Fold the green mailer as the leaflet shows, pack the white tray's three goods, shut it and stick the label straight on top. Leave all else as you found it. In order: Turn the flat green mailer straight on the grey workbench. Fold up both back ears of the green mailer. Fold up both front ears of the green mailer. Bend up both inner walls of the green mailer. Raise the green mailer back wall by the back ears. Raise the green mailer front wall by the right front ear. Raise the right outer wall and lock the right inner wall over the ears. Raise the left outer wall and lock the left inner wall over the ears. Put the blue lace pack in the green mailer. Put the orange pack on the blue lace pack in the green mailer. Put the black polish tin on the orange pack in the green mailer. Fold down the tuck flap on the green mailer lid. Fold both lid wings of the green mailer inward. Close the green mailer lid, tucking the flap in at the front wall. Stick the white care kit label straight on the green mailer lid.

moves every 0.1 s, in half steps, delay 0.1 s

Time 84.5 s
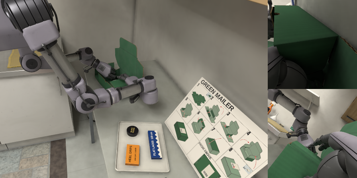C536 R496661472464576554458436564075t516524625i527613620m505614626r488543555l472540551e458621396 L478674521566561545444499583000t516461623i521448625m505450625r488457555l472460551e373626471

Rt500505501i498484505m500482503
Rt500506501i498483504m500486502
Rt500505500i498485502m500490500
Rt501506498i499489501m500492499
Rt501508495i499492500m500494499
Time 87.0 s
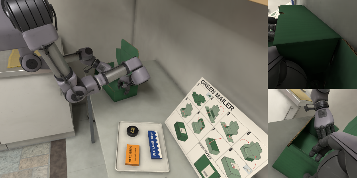C536 R495667473492599512448485584040t517530622i524586626m505584625r488543555l472540551e443623413 L478674521566561545444499583000t516461623i521447625m505449625r488457555l472460551e373625471

Rt500502502i499492499m500491500
Rt502512502i499488501m500489501
Ri499484498m500492501
Rt502513499i499484497m500498501
Rt501510498i499484497m500497500 Li499509496m500507497
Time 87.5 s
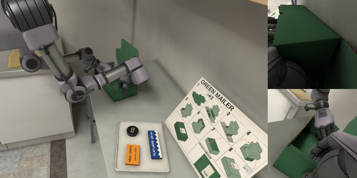C536 R495667472493599512448486584025t517533626i523571625m505575626r488543555l472540551e443623413 L478674521566560545444499583000t516461623i521447625m505449625r488457555l472460551e373626471

Ri499484496
Ri499485495
R496504502i499485494
Ri499485494
hold
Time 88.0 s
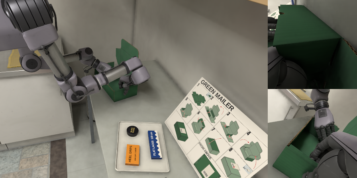C536 R495667473493599512448486584021t517531626i522561623m505573626r488543555l472540551e443623414 L478674521566560545444499583000t516461623i521447625m505449626r488457555l472460551e373625471

hold
hold
Rt504525491i499485493m500490500
Rt504526490m500484494
Rt504525491m500484494
Ri499484493m500485493
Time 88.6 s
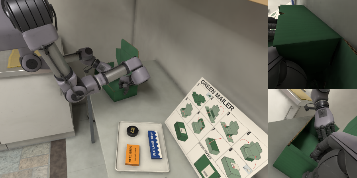C536 R495667472493599512448486584013t517533625i522561623m505562624r488543555l472540551e443623414 L478674521566560545444499583000t516461623i521447625m505449626r488457555l472460551e373626471

Rm500486492
Rm500486492
hold
Rt503525491
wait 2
R497506494511502507500t498509498i501507503m500503503r500497510l501498508
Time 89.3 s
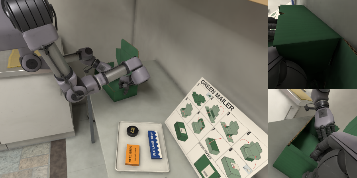C536 R495667473492599513448485584013t517532626i522560622m505560622r488543556l472540551e443623414 L478674521566560545444499583000t516461623i521447625m505449626r488457555l472460551e373626471

R495508488523502514500t499512497i500505503m500502502r500497508l500498506
R495516486525502516500i500504502r500499503l500500502
R497522492519502514500t501510497i500499499m500497498r500500497
R494526495511502509500m500495498r500500497l500500498
R494532497t501509497i500499500m500496499r500501497l500501498
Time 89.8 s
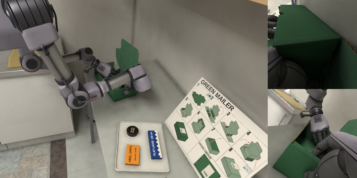C536 R495668472484594529451467581016t515534625i522566624m505565625r488542560l473539554e447624404 L478674521566560545444499583000t516461623i521447625m505449626r488457555l472460551e373625471

R492538497 Lt501483494m500507496
R492540497
R492540495
hold
hold
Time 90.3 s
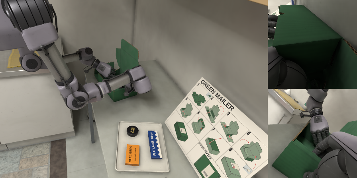C536 R496668472487594530450467580017t516534625i522566625m505565625r488544558l472540553e446624404 L478674521566560545444499583000t516461624i521447625m505449626r488457555l472460551e373625471

Rt501520493i500494498m500492497
Rt503532486i499487496m500486494
R492538495491502507500t505541478i499482493m500481491l500500499
R492538497487502507500r500499499
R490538497487502507500l500500498
R490538497487502507500i499485495
